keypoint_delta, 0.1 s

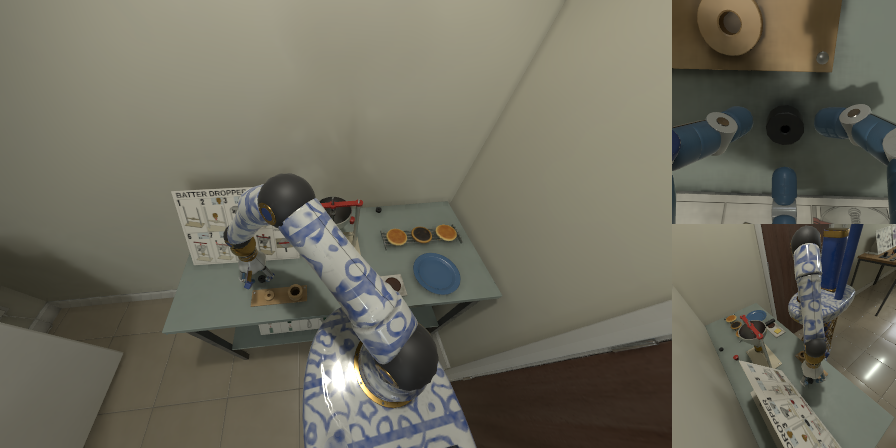R -280 767 370, -1 100 -1, -92 0 38, 46, tips 0 -31 147, 26 15 146, -27 16 147. Base. Camera 806, 0 78 63, 100 0 0

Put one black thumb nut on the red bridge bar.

R500514500496500502504500499t500499500i500500500m500500499
